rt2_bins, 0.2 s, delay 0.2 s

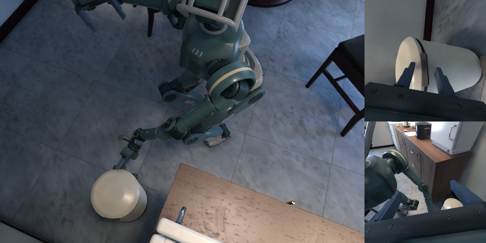R 386 -92 1061, -28 87 -40, 89 39 23, 110. L 586 167 357, 78 41 -48, -41 -23 -88, 45. Camera 425 610 1707, -17 -37 -91, -92 40 0

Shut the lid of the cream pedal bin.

0 128 128 128 128 128 128 0 121 124 133 128 128 128 131
